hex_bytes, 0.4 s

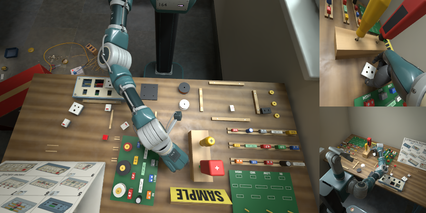R 69 627 4, 0 100 -1, 75 0 -66, 39, tips 15 10 125, 15 83 126, 6 44 74, -10 40 66, -22 39 59. Base. Camera 667, 0 95 33, 100 -1 0

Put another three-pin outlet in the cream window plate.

7FC7FB88F80280A80298A800800800800800800800800800800800800800800800800800800
